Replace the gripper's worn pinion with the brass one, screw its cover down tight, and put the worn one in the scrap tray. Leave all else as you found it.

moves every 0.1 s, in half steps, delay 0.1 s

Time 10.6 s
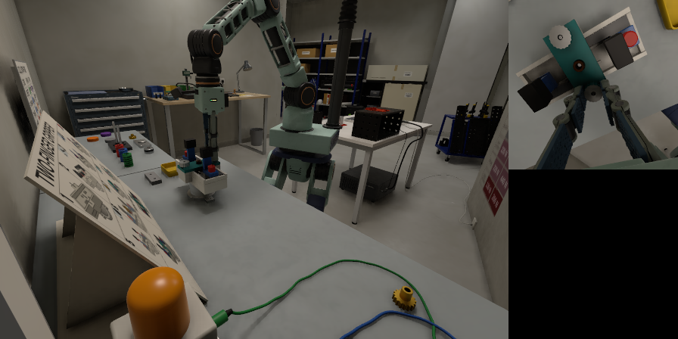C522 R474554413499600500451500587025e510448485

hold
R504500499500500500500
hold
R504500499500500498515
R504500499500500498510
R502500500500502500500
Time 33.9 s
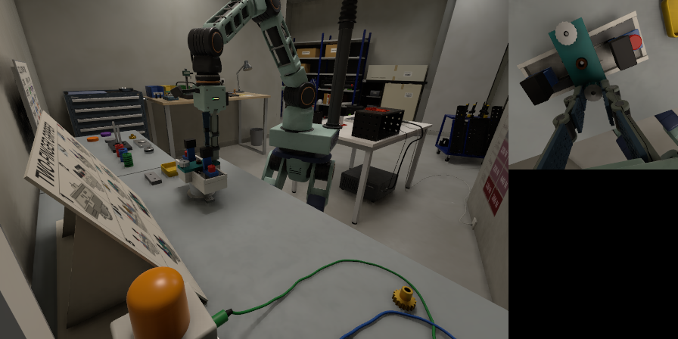C522 R474554413500600500449500586025e511448485

hold
R500502502
R500502502500508500500
R500500502500546500500
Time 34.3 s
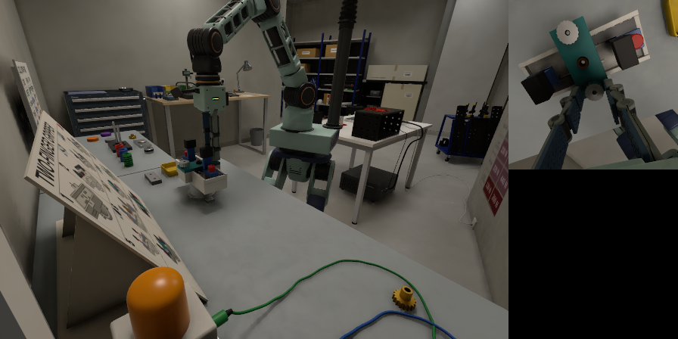C522 R475554413500600500451500587035e511448485

R500500500500588500500
R498500500500608502500
R498500500500610502500
R500500500500608500500
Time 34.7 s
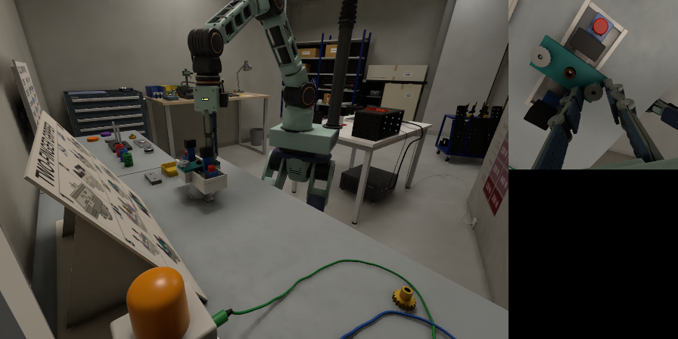C522 R475554413499600500521501598035e515447482

R500500500500610498500
R500500500500610500500
R500500500500612500500
R500500500500612500500
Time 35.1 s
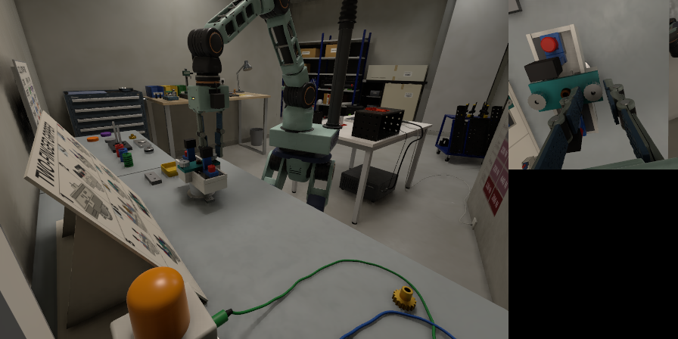C522 R475554413500600500586500550035e519446480

R498498500500610500500
R500498500500608500500
R500500500500610500500
R500502500500610500500
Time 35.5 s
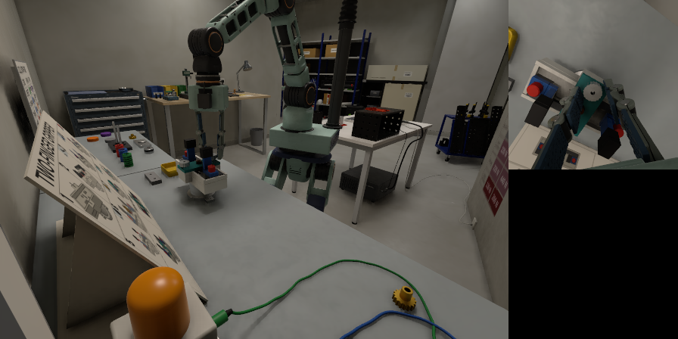C522 R475554413500600500598500481035e522446477

R500500500500610500500
R500500500500608500500
R500500500500608500500
R500500500500610498500
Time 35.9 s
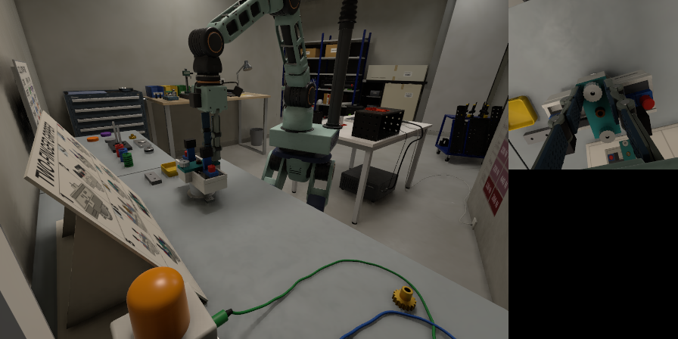C522 R475554413500600500542500409035e527446474

R500500500500610500500
R500500500500610500500
R500500500500608500500
R498500500500610500500
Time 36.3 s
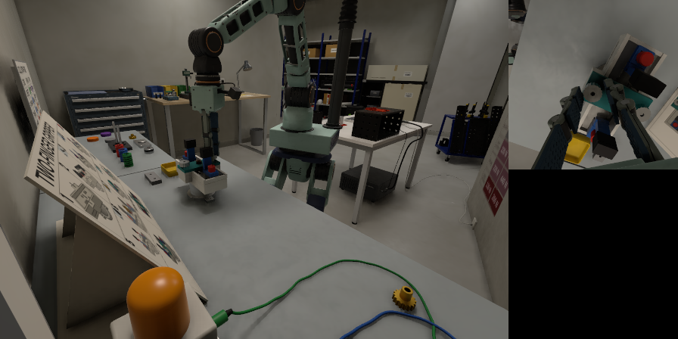C522 R475554413500600500472500404035e529447471

R500502500500610500500
R500502500500612500500
R500500500500610500500
R500500500500610500500
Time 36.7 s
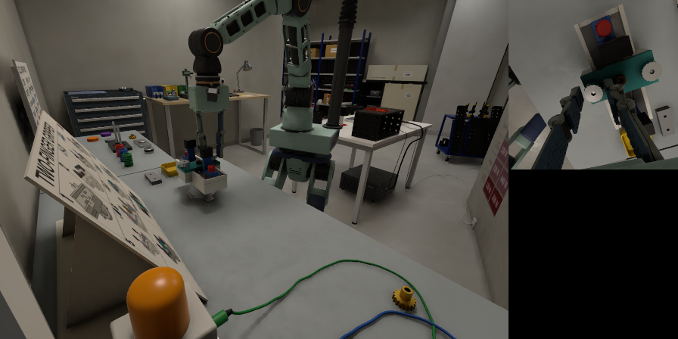C522 R474554413500600500406500465035e534448467

R500500500500610500500
R500500500500610500500
R500500500500600500500
R500500500500562500500
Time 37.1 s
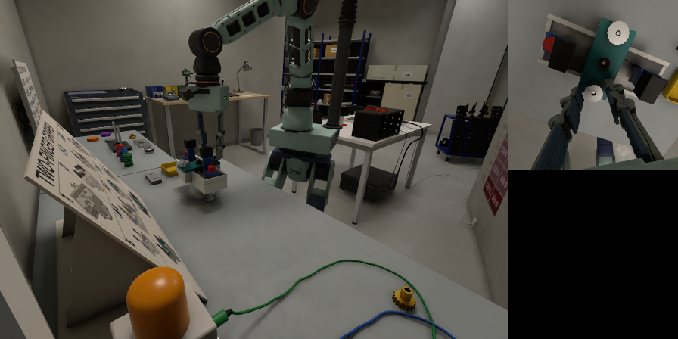C522 R475554413500600500410500544035e538450463

R500500500500522500500
hold
R500500500500500500465
hold
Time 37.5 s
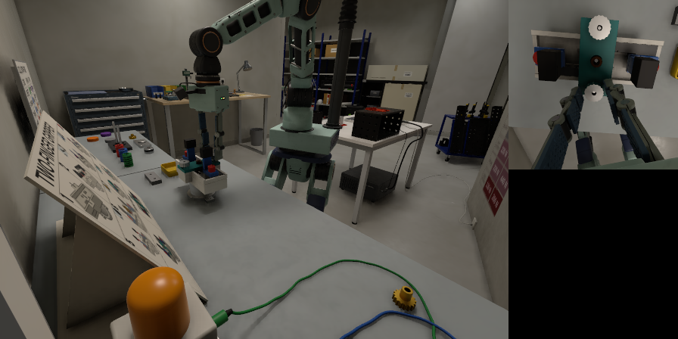C522 R475554413500600500415500553035e539450463

hold
hold
hold
hold
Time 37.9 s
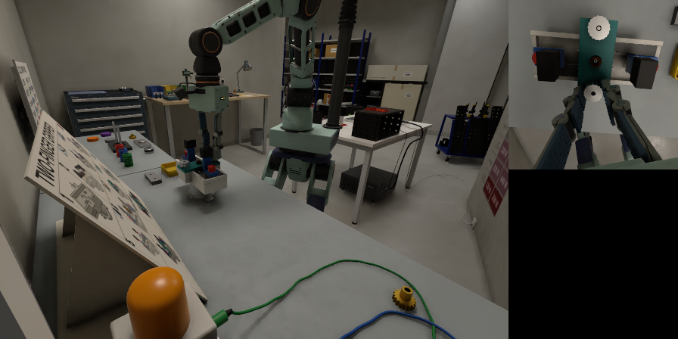C522 R474554413500600500415500553026e539450462

R500500500500492500500
R500500500500456500500
R500500500500418500500
R500500500500400500500
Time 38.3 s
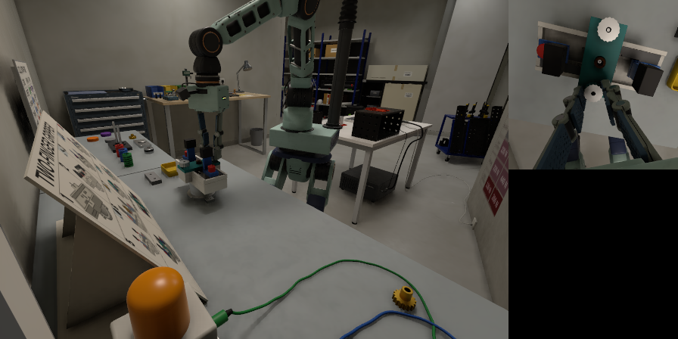C522 R474554413500600500403500522026e537449464

R500500500500398500500
R500500500500398500500
R500500500500398500500
R500500500500396500500
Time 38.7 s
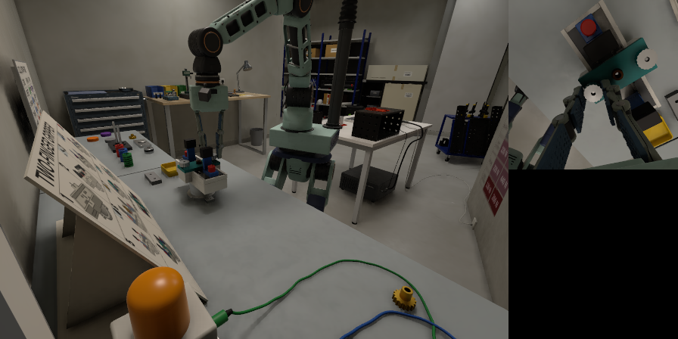C522 R475554413500600500414500448026e533448468

R500500500500396500500
R500500500500396500500
R500500500500396500500
R500500500500396500500
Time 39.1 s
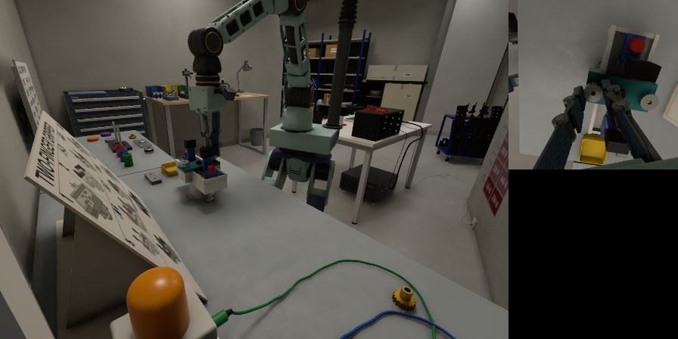C522 R475554413500600500476500403026e529447471

R500500498500398500500
R500500498500396500500
R500498498500398500500
R500498498500398500500
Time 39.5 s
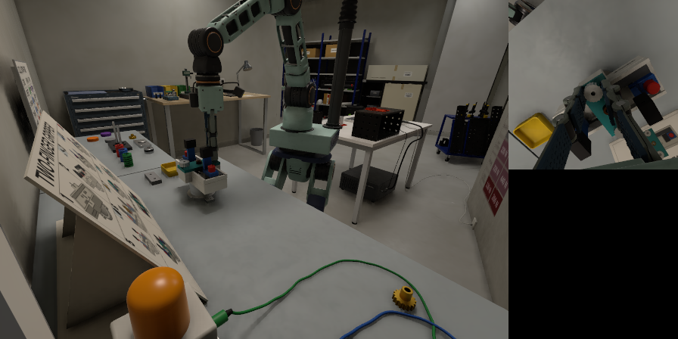C522 R475554413500600500551500414026e526446474

R500498498500398500500
R500498498500396500500
R500498498500402500500
R500496498500440500500
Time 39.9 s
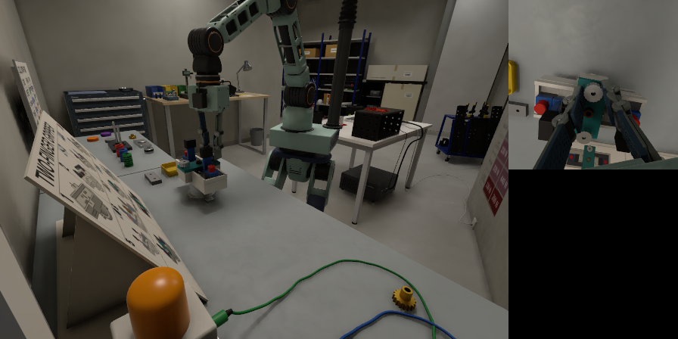C522 R474554413500600500596500473026e523446477

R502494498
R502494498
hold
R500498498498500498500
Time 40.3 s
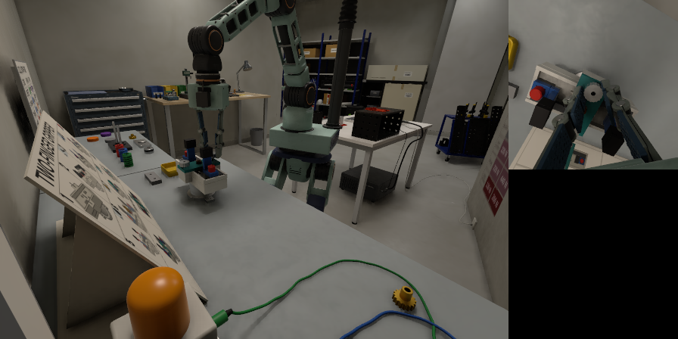C522 R475553413499600501598501482026e523446477

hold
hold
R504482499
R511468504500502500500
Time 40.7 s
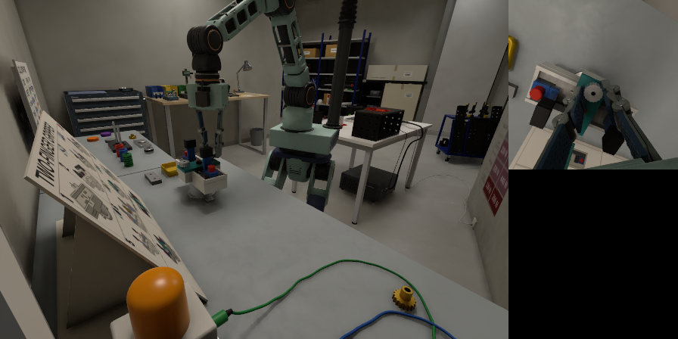C522 R474552413500600500598500482026e522446477

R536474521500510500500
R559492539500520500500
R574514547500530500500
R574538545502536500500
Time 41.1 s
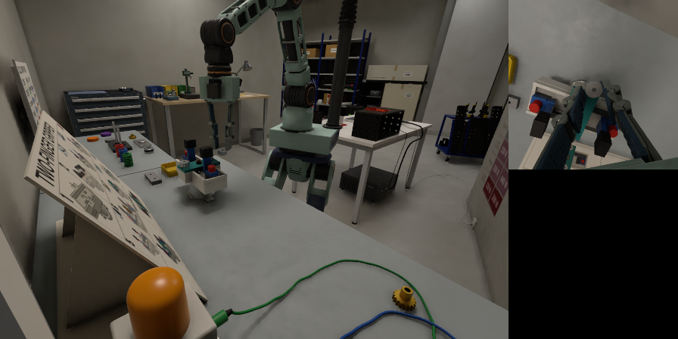C522 R486549420499600499595500469027e531440485

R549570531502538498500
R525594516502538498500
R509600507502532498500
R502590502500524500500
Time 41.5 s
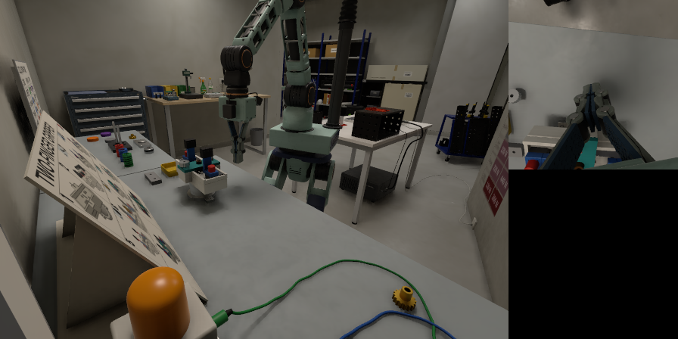C522 R493567425500600500583500445000e531441481

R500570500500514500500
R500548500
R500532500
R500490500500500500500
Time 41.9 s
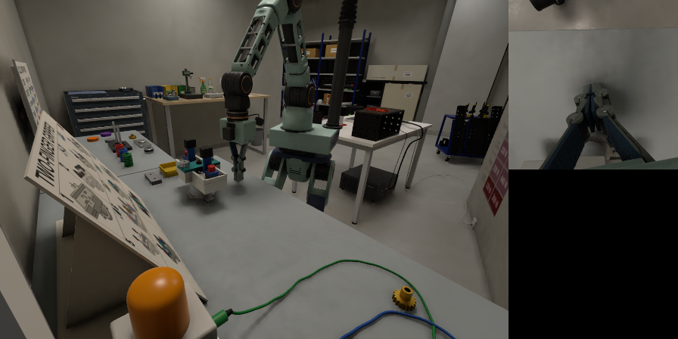C522 R493579425500600500579500439000e527446475

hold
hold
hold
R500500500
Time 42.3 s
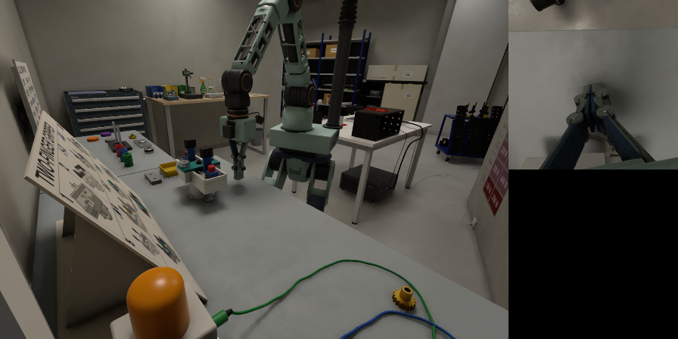C522 R493577425500600500579500439000e528445476

R498498502500502500514
R495498505500508500507
R489496510500518498510
R486494514502526498500
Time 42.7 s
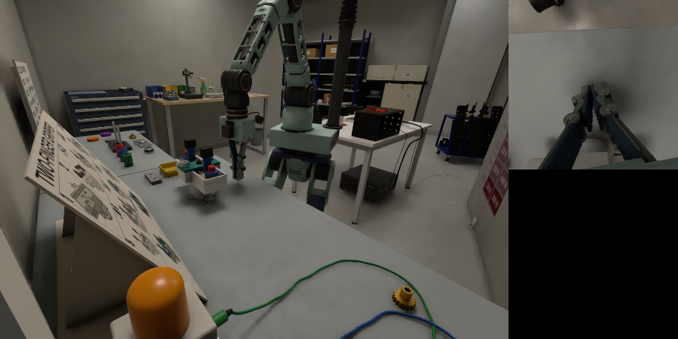C522 R492576426501600500575500434004e528444476

R482492517502532498514
R480494517502534498500
R479494520502536498508
R481494519502536498500
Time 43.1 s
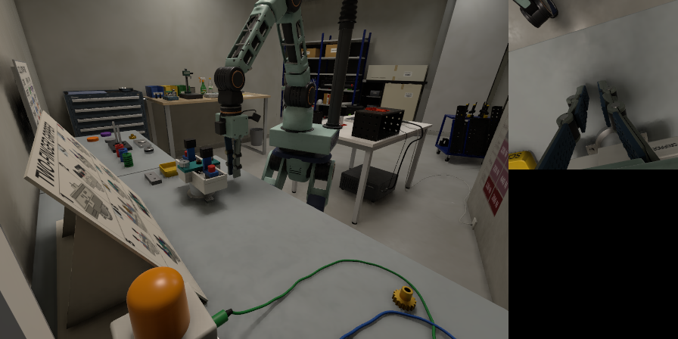C522 R488575430503600501556499417024e527444477

R481492519502536498509
R480492517502538498500
R480494517502536498509
R482494517502536498500
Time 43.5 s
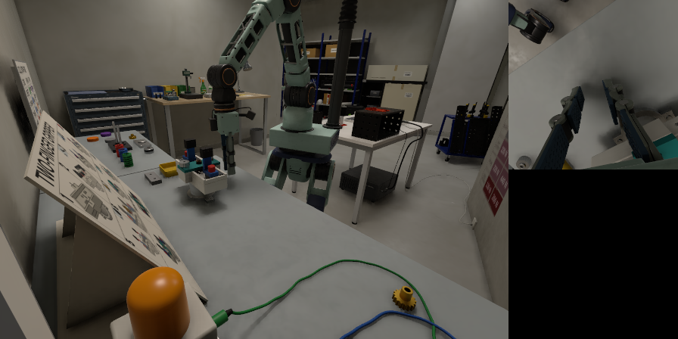C522 R484573433505600501531499405039e527444478

R481494519502536498500
R477494522499536494500
R473494524499536492500
R473494524498534490500
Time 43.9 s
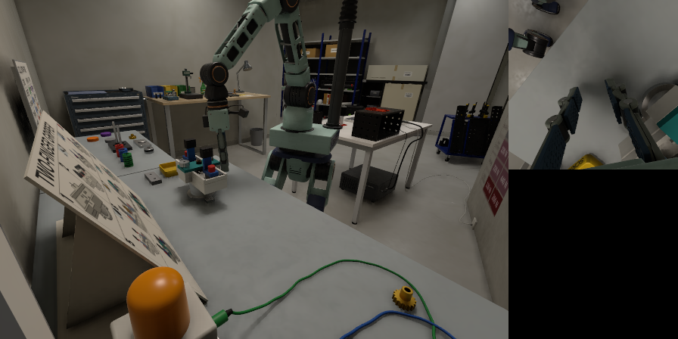C522 R479572438509600499504499400040e524444479

R477494522499534492500
R477494522499536492500
R479496520499536492500
R479498520498534490500
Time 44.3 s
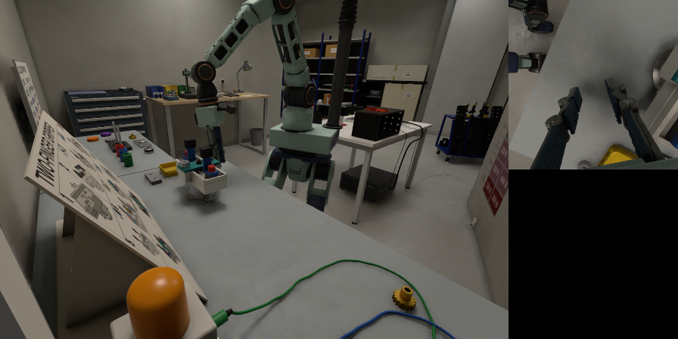C522 R474571443515599495477498403040e521445481

R479498520498534490500
R479498520499536492500
R479498520497536492500
R479498520494534491500
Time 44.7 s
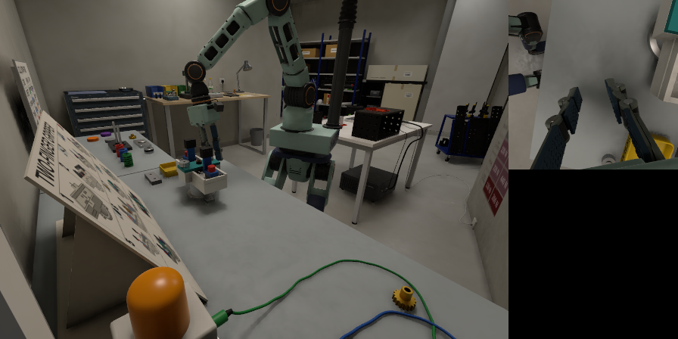C522 R470570446519598490455499411040e518446482

R479498520493534491500
R480500517491534491500
R480500517489534492500
R479502520489534492500
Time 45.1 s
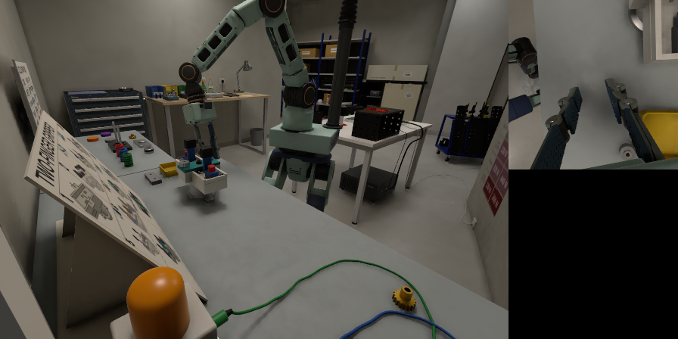C522 R465570451522595478433498425040e515446485

R479502520489534492500
R478502518489534492500
R479502520489532494500
R479504520489532494500
